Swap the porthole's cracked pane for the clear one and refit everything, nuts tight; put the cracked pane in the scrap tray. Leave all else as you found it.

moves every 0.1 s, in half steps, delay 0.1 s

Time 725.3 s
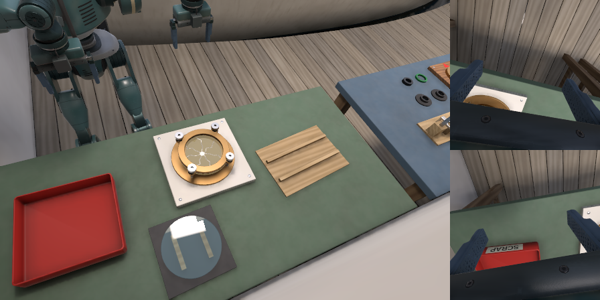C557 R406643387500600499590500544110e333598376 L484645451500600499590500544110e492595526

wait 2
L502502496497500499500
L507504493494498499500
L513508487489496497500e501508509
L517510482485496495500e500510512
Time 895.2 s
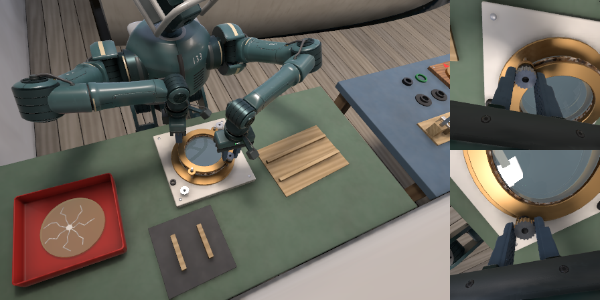C557 R479680375500600499498499400027e409614350 L521680361501600502402502479027e573619413

R501500497498624501500e501460528 L499500494498624501500
R501500497498624501500 L497500492498624501500
R501500497498628501500 L496500493499628503500e505520492
R501500497498628501500 L494500494499628503500e503518493
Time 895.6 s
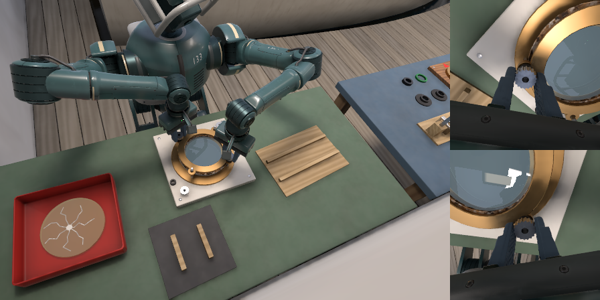C557 R480680375500600500421500438027e410606356 L522680360502600502422501563027e574625412

R501500497498626501500 L495500496499626503500e503518493
R499500498498624504500 L493500497499624503500
R499500498498624504500 L493500497501626502500
R499500498498624504500e516454552 L494500499502626503500
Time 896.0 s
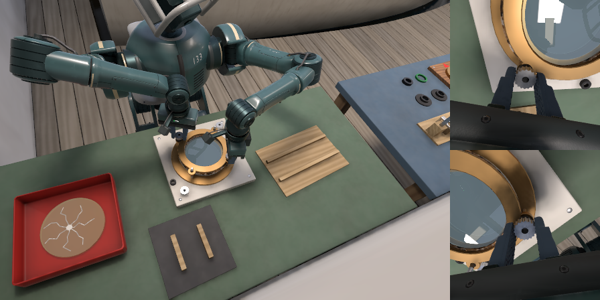C557 R480680375500600500403500524027e411598363 L522680360503600500501500600027e575629411

R499500498499624503500 L493500500502626503500
R499500498499626503500 L494500501501626502500
R497500499499618503500 L494500501501618502500e502514496
R497500499499576503500 L495500503501576502500
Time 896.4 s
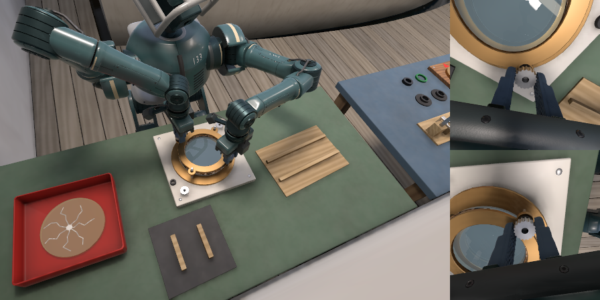C557 R480679375500600501457500590027e414589374 L522680359502600500578498562027e576634409

L497500502503532501500
L498500504
hold
R497500499501496502510 L498500504500494500510
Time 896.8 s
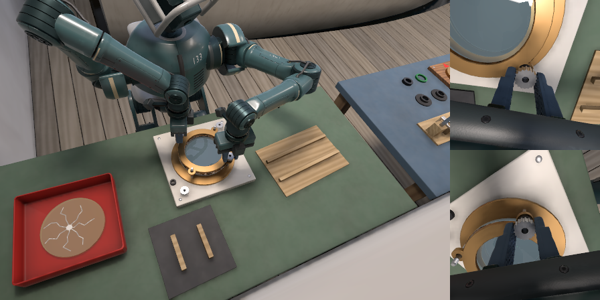C557 R480679375500600501490499599027e416586378 L522680359502600500595498532027e576634409

R497500499501472502508 L498500504500472500508
R499500498500444500500 L498500501500446500500
R500500500500412500500 L500500500500414500500
R500500500500388500500 L500500500500388500500e496480505
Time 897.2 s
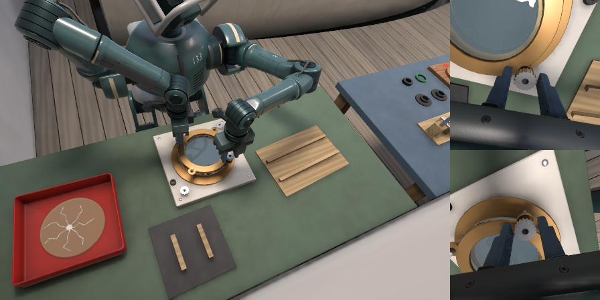C557 R480679374500600501471499596035e415588375 L521680360502600500587498549035e576634409

R500500500500376500500 L500500500500376500500
R500500500502376499500 L500500500500376500500
R500500500502374499500e489540455 L500500500500374500500
R500500500502376499500 L498500501500374500500
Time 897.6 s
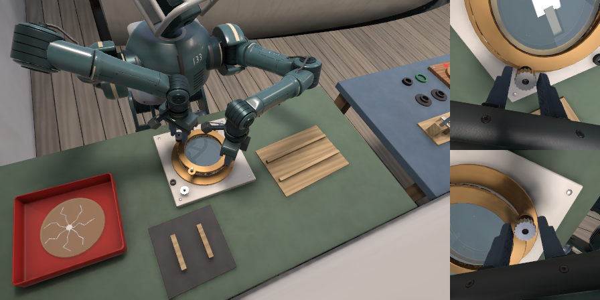C557 R480679374499600500410499543035e412596365 L522680360502600501522499598035e576630410

R500500500500374500500 L498500501500374500500e494476506
R500500500500374500500 L500500500500374500500
R500500500502374499500e495538470 L499500498500374500500
R500500500502376499500 L499500498500376500500
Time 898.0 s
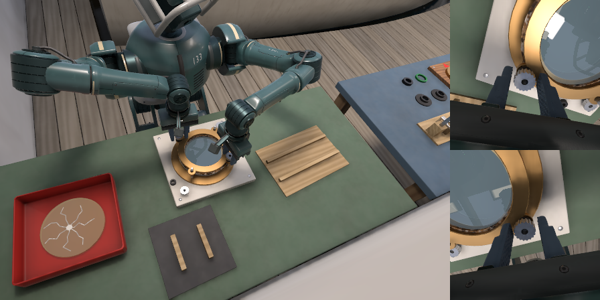C557 R480679374499600499410499457035e410605357 L521680360502600501438500578035e575626411

R500500500502376499500 L500500500500376500500e491472508
R500502500500376500500 L500500500500376500500
R500500500499374498500e498536478 L500500500500374500500
R500500500502374499500 L500500500500374500500
